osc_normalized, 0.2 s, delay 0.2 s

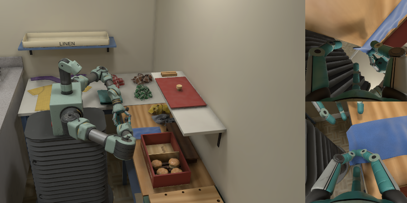R 365 -56 17, 15 70 -69, 77 -52 -36, 0, tips 0 -4 148, 6 4 148, -9 8 148. L 359 79 14, 15 -70 -70, 92 -16 36, 79, tips 0 48 147, 41 -24 146, -41 -24 146. Base. Camera 127 -1621 1156, 22 85 -49, 97 -22 4

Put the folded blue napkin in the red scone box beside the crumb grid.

[0.000, 0.000, 0.000, 0.000, 0.000, 0.000, 0.57, 0.000, 0.000, 0.000, 0.000, 0.000, 0.000, 0.000, 0.000, 0.000, 0.019, -0.110, -0.011, 0.000, 0.000, 0.000, -0.12, 0.000, 0.000, 0.000, 0.000, 0.000, 0.000, 0.000, 0.000, 0.000, 0.000, 0.000, 0.000]
